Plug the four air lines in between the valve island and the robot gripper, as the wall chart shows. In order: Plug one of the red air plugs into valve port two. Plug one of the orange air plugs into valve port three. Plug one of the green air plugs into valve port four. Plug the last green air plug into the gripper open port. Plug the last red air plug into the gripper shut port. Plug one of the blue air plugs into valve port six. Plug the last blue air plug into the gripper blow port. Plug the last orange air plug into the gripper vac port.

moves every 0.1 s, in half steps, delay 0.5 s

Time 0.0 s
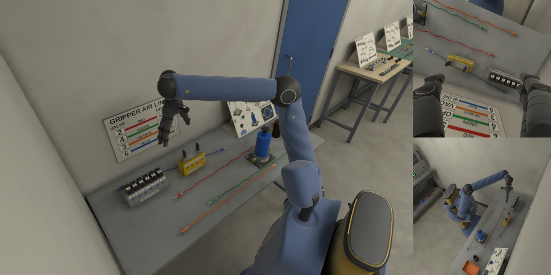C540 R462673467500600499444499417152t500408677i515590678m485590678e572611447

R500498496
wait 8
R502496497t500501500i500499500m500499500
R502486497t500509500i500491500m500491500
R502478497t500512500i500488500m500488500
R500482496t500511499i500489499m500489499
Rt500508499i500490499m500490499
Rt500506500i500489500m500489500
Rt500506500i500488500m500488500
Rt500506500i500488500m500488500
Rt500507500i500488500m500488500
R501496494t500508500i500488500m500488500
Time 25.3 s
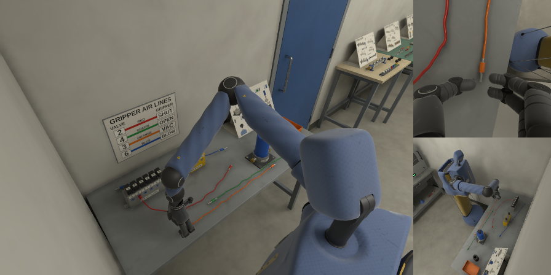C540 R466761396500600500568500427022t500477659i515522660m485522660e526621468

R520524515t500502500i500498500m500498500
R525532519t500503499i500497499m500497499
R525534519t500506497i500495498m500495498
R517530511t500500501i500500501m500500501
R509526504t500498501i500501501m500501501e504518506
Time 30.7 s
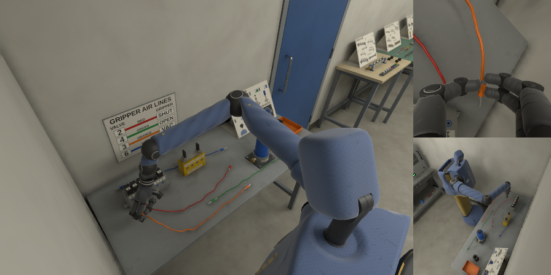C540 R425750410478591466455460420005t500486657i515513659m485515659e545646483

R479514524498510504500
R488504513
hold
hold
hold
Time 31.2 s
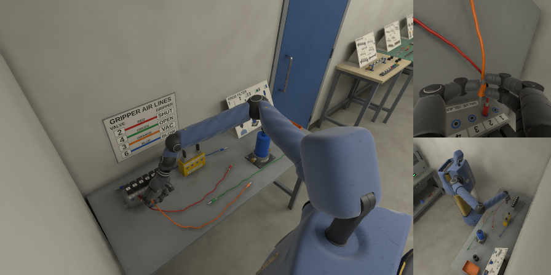C540 R427758428464587468438451439005t500486657i515513659m485515659e559657488

hold
hold
hold
R500496496
hold
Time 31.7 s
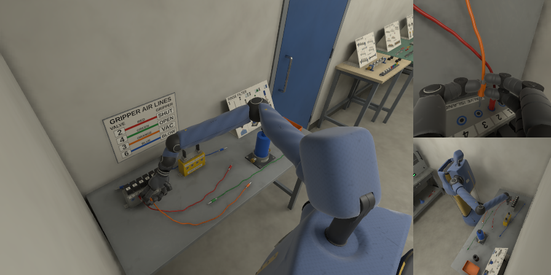C540 R425760431461587469437450441005t500486657i515513659m485515659e560658489

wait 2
R495498507e494496500
R490498515
R487498516
R488496514500502500500
R488498514
R488498514501502498500
R486498514
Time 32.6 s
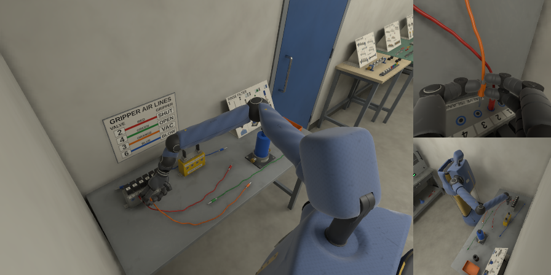C540 R425760432461587469437450441005t500486657i515513659m485515659e559657488

R486498514500502500500
R484498517499500502500
R484500519502496501500
R481500520504496501500
R481500520
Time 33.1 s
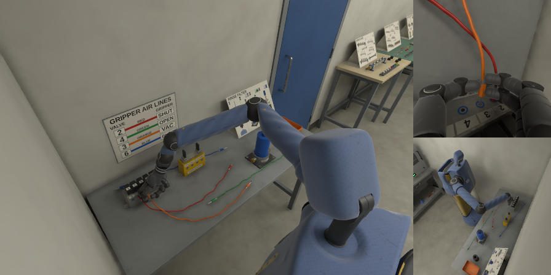C540 R421760437462587469436451441005t500486657i515513659m485515659e557657488

R486500514
R490500509500500500500
hold
hold
R497500501500500500500
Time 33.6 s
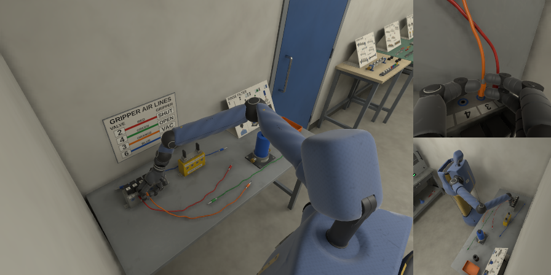C540 R419760440461587469437451440005t500486657i515513659m485515659e556657487

R502500494e499496502
hold
Rt500514492i500487493m500486493
R499500497t500509495i500492496m500491496
Rt500499499i500501499m500500499
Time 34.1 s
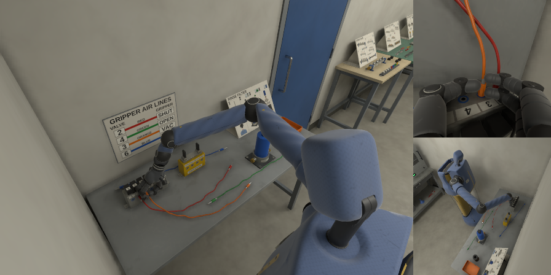C540 R418760440461587469438451439005t500486657i515513659m485515659e556657487

Rt500492502i500508501m500506501
Rt500491503i500509501m500507501
Rt500491503i500508501m500507501
Rt500497500i500503500
hold
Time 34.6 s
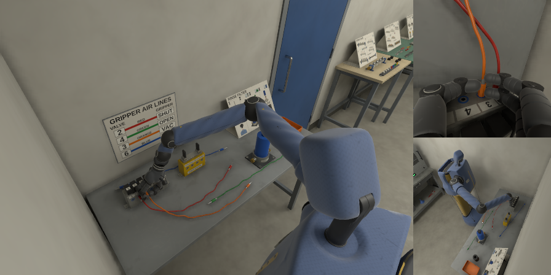C540 R418760440461587469438450439006t500485657i515513659m485515659e556656487

Ri500499500
hold
Rm500499500
Rm500498500
hold
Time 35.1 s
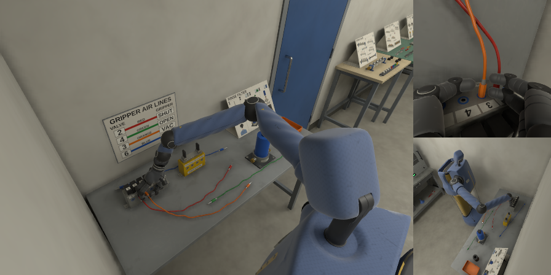C540 R418760440461587469438450439024t500476658i515522660m485523660e556656487

R503494499
R510480502
R517464505500498500500
R531454493503486497500
R545456479507472492500
R567466478511460489500
R590482480513450488500e501442496
R608494490516444487500e506438496
R616502497518442488500e512446498
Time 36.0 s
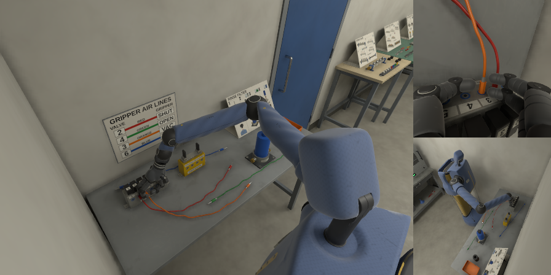C540 R421755441462587468439451438022t500477658i515521660m485521660e559652488

R617506498517442490500e517454500
R618504496518440492500e518452499
R619506494520440493500e520452497
R619506494521442496500
R621506495520442497500
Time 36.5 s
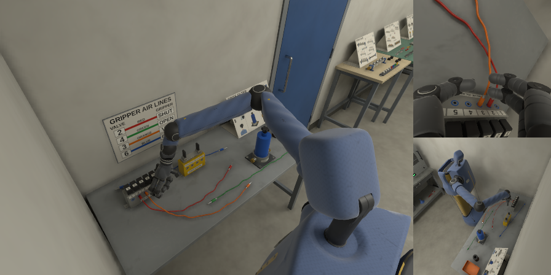C540 R444750437483593468468464412022t500477658i515521660m485521660e563637488

R621508495522440500500
R614512496521442502500e546476503
R599520495517444505500
R565532494514454503500
R530538495510468502500
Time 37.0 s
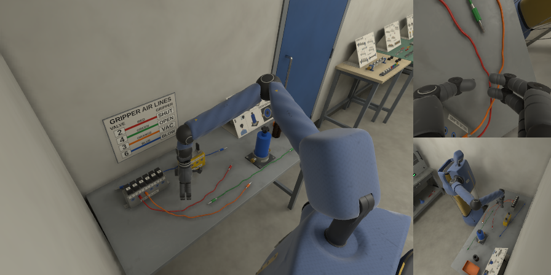C540 R476752437500598482518482403022t500477658i515521660m485521660e572626489

R508526497506484500500
hold
hold
R501496496500500500500
R503498499
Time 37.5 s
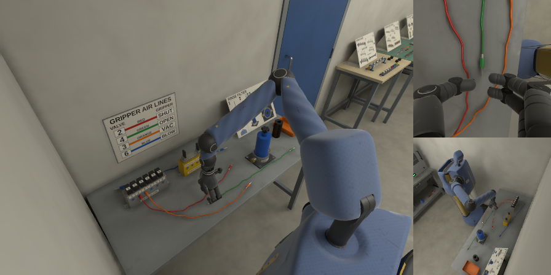C540 R501759438500600498562498421022t500477658i515521660m485521660e581625490

R510510506t500502499i500498499m500498499
R520524515t500502500i500498500m500498500
R527532519500498500500t500503499i500497499m500497499
R527534518t500506498i500495498m500495498e538538513
R519530512t500500501i500501500m500500501e532546511
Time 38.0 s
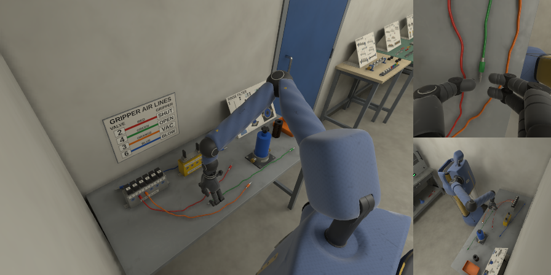C540 R501761438500600500565500424022t500477658i515521660m485521660e581625491

R509526506i500502501m500502501e522544509
R503524499
R499520497
hold
R501506498t500504501i500496501m500496501
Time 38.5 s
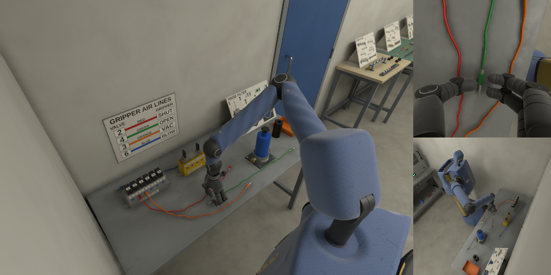C540 R507769442500600499566499425013t500482657i515517659m485517659e588633493

hold
Rt500504501i500496501m500496501
Rt500503501i500496501m500496501
Rt500498501i500496501m500501501
R501506496i500495500
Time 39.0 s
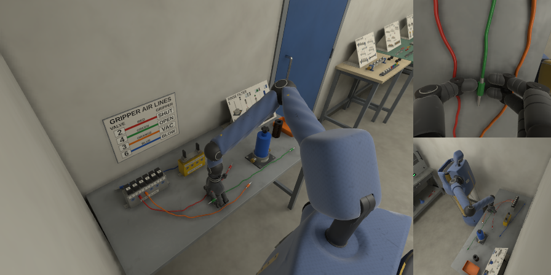C540 R507773443500600500566500425017t500480658i515519659m485519659e588637494

Rt500502499i500498499m500497499
Rt500509496i500494497m500492497
Rt500515492i500490494m500488494
Rt500515492i500488494m500487494
hold
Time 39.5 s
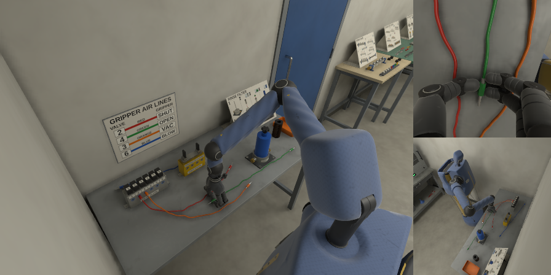C540 R507773443500600500566500425009t500483658i515514660m485515660e588637494

Rt500514492
Rm500487494
hold
hold
R501482498
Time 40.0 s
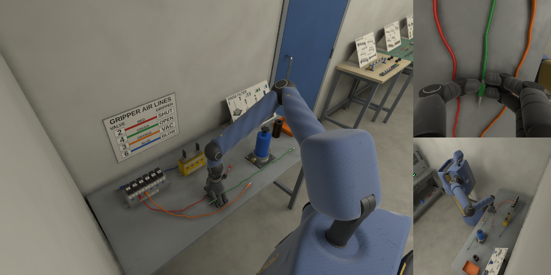C540 R508773443500600500566499425005t500486657i515513658m485514658e588638494

R499458497500502500500
R496428499496514499500
R488410502493530495500e519454495
R451414510488540493500t500515491i500487493m500486493e490454492
R412428520486544492500
R387442528486546492500
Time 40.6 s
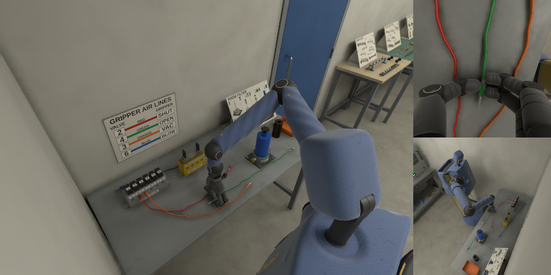C540 R508771443500600500566499425005t500486657i515513659m485514659e589637494

R381452532485546494500
R382456530484544498500e441504491
R385456529485544500500e444504490
R383454528487544501500e444510490
R383460522486546503500e448516490
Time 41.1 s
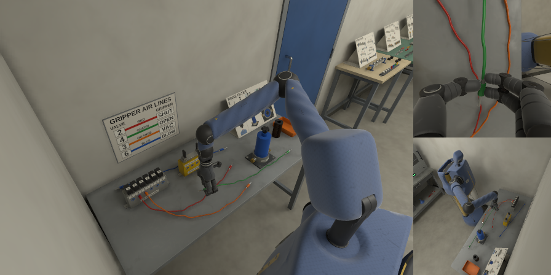C540 R491750447503599488534488407005t500486657i515513659m485514660e584626491

R389478498485552505500
R402502471484554507500
R430530437485554509500
R457554409485552511500
R473564401487548512500e524592514
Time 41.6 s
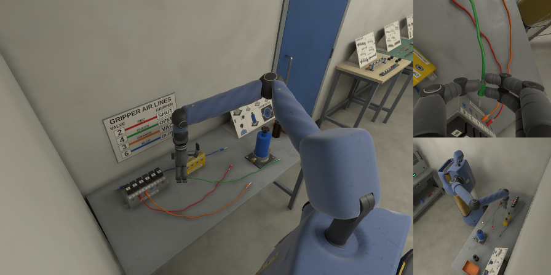C540 R459738455497596473493473404005t500486657i515513659m485514660e568627488

R478564411488544513500e523584513
R476558453491536511500
R473550498492530510500
R475536520494522509500
R479522524498512506500
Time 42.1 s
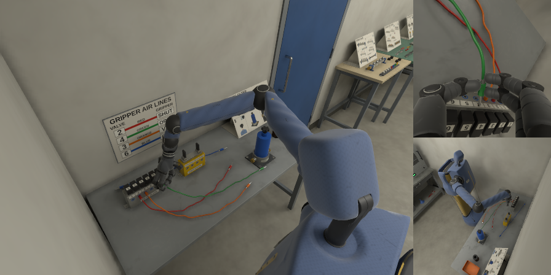C540 R440748438476591466452459423005t500486657i515513659m485514660e565646490

R490508515500506504500
hold
hold
hold
R499498497
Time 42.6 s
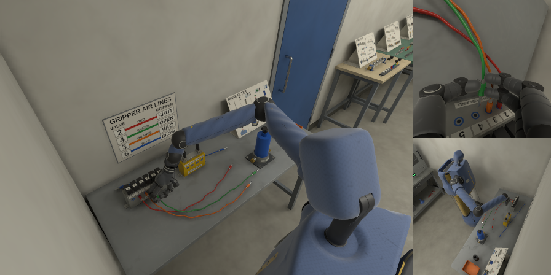C540 R433759437463587468438451439005t500486657i515513659m485514660e568659491

hold
hold
R497496501
R492496510
R488498514
R485498516
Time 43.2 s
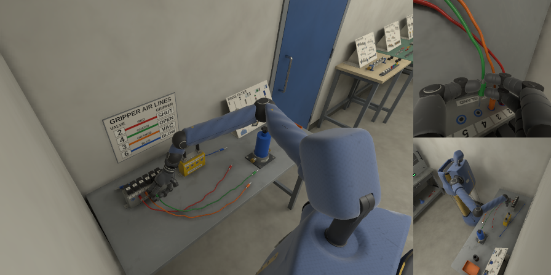C540 R432760437461587469438450439005t500486657i515513659m485514660e569660491

R486498514498502499500
R487496512e488494497
R488498513e486496498
R487498512501502498500
R487500516
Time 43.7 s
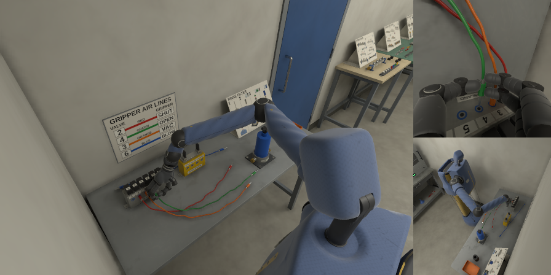C540 R430760440461587469438450439005t500486657i515513659m485514660e568660491

R483498521502498501500
R484502519
R480500522
R485500516500498500500
R490500509
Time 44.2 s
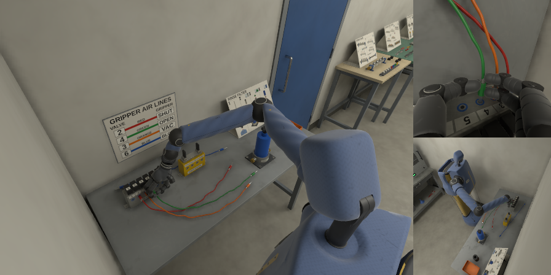C540 R427759444461587469436451441005t500486657i515513660m485514660e565659490

hold
R491500507500502500500
hold
hold
R494500504
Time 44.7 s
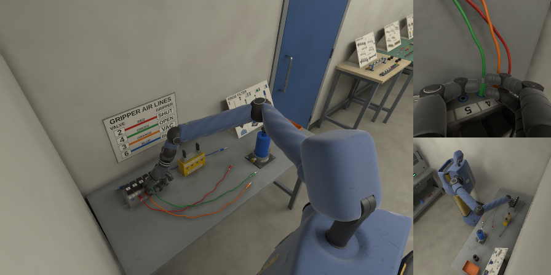C540 R425759446462587468438450439005t500486657i515513660m485514660e563659489

R501500496500500500500
R502500494
R501500496
Rt500512494i500489494m500488494
Rt500503498i500497497m500496497
Rt500494502i500506500m500504500
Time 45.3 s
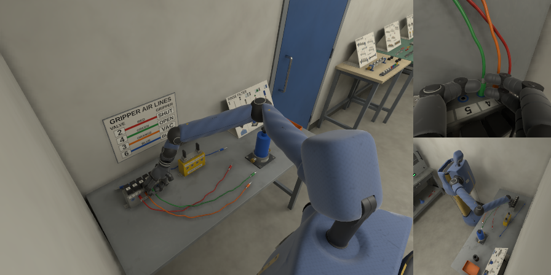C540 R425760446461587469438450439005t500486657i515513660m485514660e564659490

Rt500491502i500508500m500507500
Rt500491503i500508501m500507501
Rt500495501i500505501m500506501
Ri500501500m500504500
Rt500500499
Rm500499500
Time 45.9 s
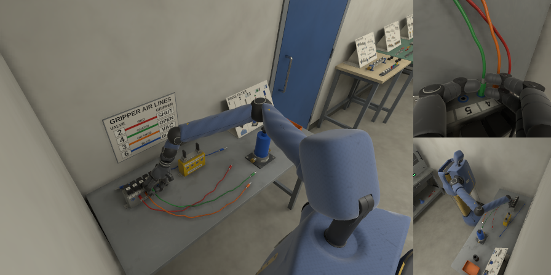C540 R425760446461587469438450439010t500483657i515516659m485516660e564659490

hold
Rm500498500
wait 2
R504488501
R512472507
R524458499501504498500
R536452485501510496500e529474509
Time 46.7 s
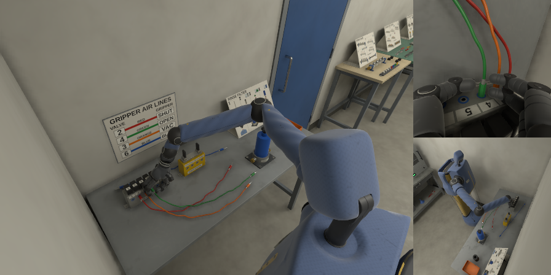C540 R425760446461587469438450439022t500477658i515521660m485522660e564659490

R557458482504518495500
R579472495506526491500
R601486513504532489500e579488512
R611496525504534489500e589486514
R616502534504534489500
R615502536503534488500
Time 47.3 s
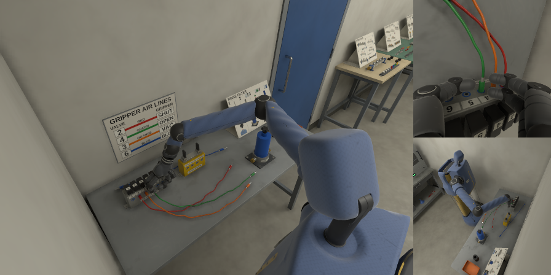C540 R432751446461588472434452442022t500477658i515521660m485522660e573654492

R615502536503534486500
R615502536503534486500e584490500
R615504536502534486500e583486497
R615502536502534486500e582492494
R614502538500534485500
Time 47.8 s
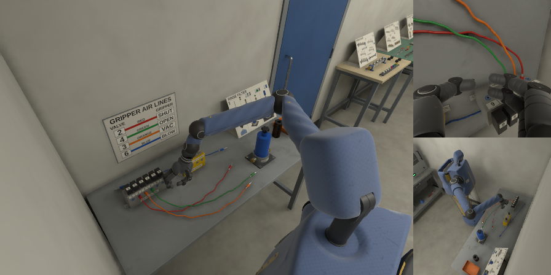C540 R461750452462592488416460463022t500477658i515521660m485522660e597651495

R614504538499534487500
R614504537499534487500e586500485
R616502538497536486500
R614502538497536486500
R614502537497534486500
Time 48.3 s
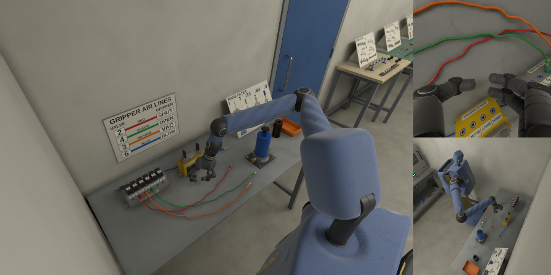C540 R489751462469595499405470489022t500477658i515521660m485522660e616649495

R614502539495534485500e584500474
R615502540494534487500e582498468
R615502540494534487500
R616502538494534487500
R609510535494534489500
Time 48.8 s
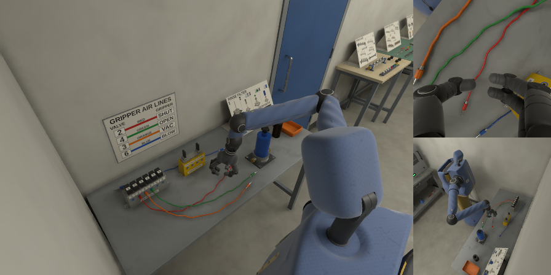C540 R524752474482598506405481525022t500477658i515521660m485522660e645650489

R598516535494534489500
R572524525493530491500
R534534512494522493500
R510530502498512495500
hold
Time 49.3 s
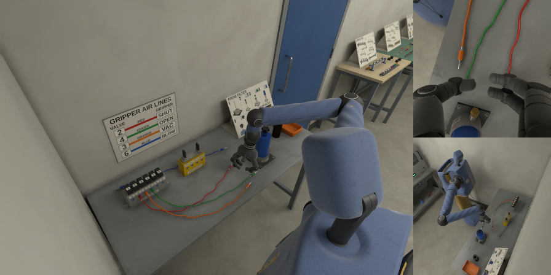C540 R553753485493600505415491552022t500477658i515521660m485522660e664650481

hold
hold
hold
hold
hold
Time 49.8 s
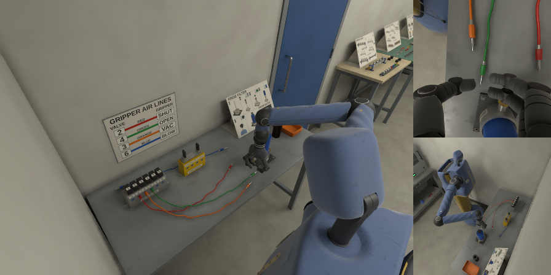C540 R569761490500600500429500571022t500477658i515521660m485522660e672653477

R498498499
hold
hold
R500498496m500499500
R491510490t500501500i500499500
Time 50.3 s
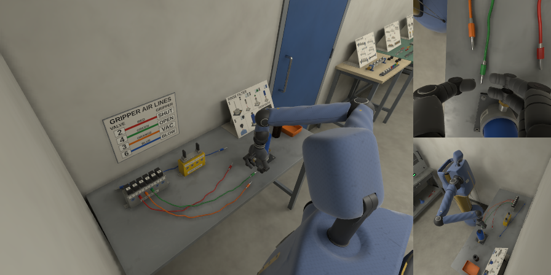C540 R569761490500600500429500570022t500477658i515521660m485522660e673653477

R481522482500502500500t500504498i500496498m500496498
R478532480t500502499i500499499m500498499
R481534482500502500500t500505498i500496498m500496498e480504511
R488530487t500500501i500500501m500500501e485500509
R495522491t500503500i500497500m500498500
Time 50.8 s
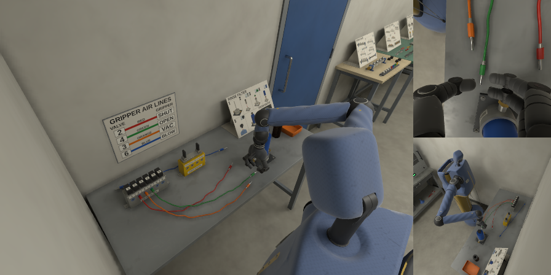C540 R568762490500600500429500570022t500477658i515521660m485521660e671653477

R498520495t500498502i500502502m500502502
R500518496m500502501
R499510497i500502501
Rt500504501i500497501m500497501
Ri500496501m500496501
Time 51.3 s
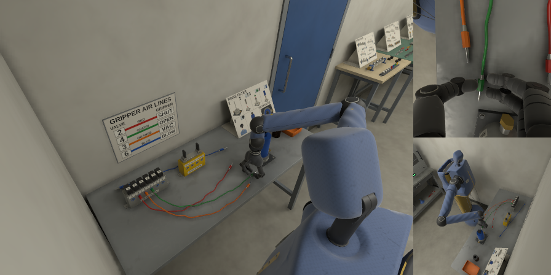C540 R564771487501600500430501571015t500481657i515518659m485518659e666654480

Rt500504501
Rt500498501i500496501m500501501
Ri500496501
Rt500501500i500499500m500498500
Rt500508496i500495497m500493497
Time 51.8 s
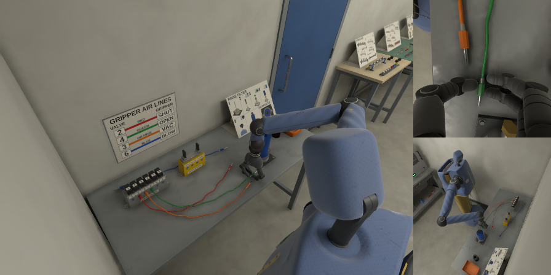C540 R563773486500600500430500571011t500483658i515516659m485516659e665655481

Rt500514492i500490494m500488494
Rt500516491i500488494m500487494
hold
hold
R501482496
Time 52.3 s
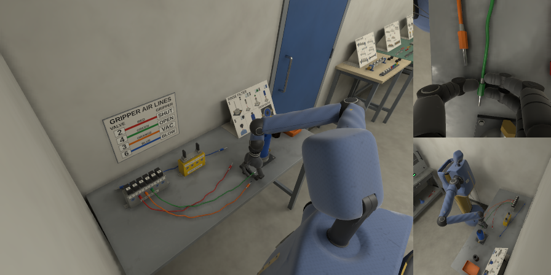C540 R563773487500600500430500571008t500484657i515513659m485515659e665655480

R501460496500498500500
R497430497500482500500
R490414494500464500500i500487493m500486493
R453428488501452498500
R414454478501446498500e420476539
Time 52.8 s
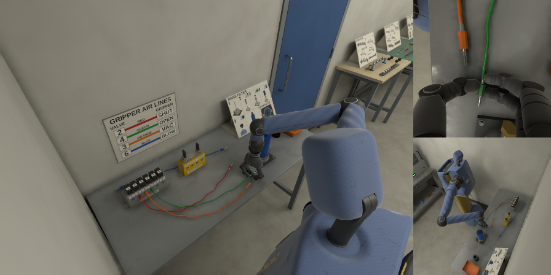C540 R563772486500600500430500571005t500486657i515513659m485514659e666655480

R386478473499444497500
R376490469499444497500
R375494467500446500500
R378492466499446502500e382488530
R382492467499446502500e381476523
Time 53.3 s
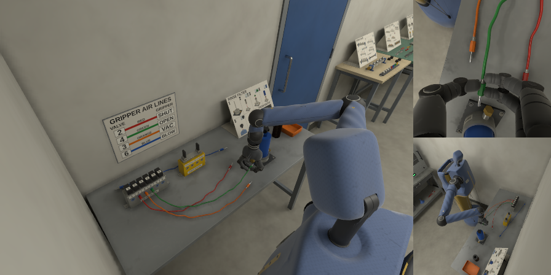C540 R554756484500600501410499544005t500486657i515513659m485514659e658650484

R381492469501448503500e371462515
R381492469502448501500e373466509
R379494468500446500500e374480503
R384498473499448502500e377466494
R393500481499452502500e383436485
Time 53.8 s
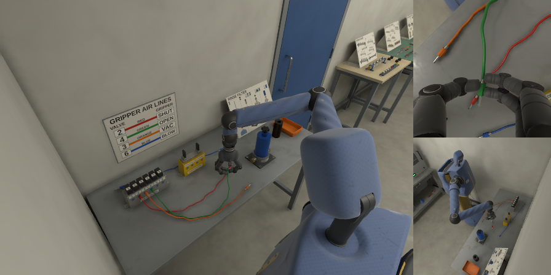C540 R520755476500600499400500494005t500486657i515513659m485514659e623645494

R422512501501458503500e412454484
R446524521501466503500e452488491
R468524532501476503500
R477516530499486502500
R486506518499494502500
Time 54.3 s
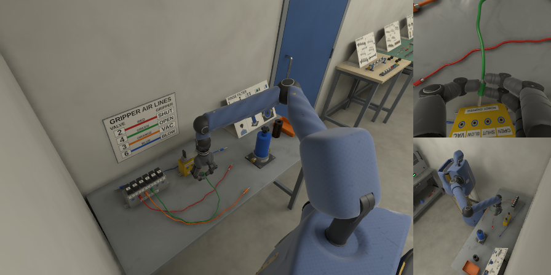C540 R488755469501600499415501447005t500486657i515513659m485514659e586633493

hold
hold
R501496496502500501500
hold
R496498505502498501500
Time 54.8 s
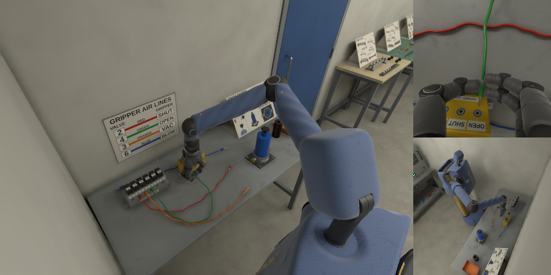C540 R478760476501600499427500431005t500486657i515513659m485514659e577632491

R491496511
R488496513
R488496514
R488496513500502500500
R488496513
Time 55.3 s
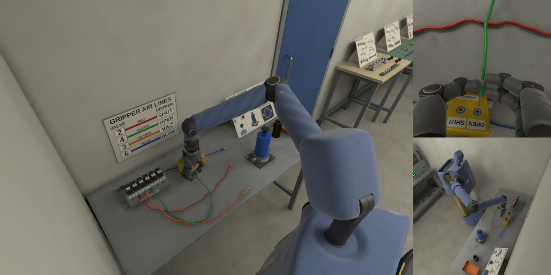C540 R478760476500600500428500431005t500486657i515513659m485514659e577632491

R486498514500502500500
R486498514
R484498517
R484498517
R482500519e482502497
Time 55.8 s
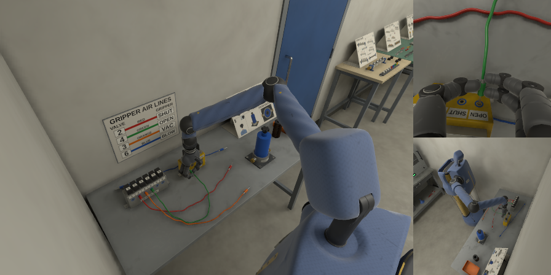C540 R475760481500600500428500431005t500486657i515513659m485514659e575632491

R484500517e486496497
R488500513e488502497
hold
R490500509500500500500
hold
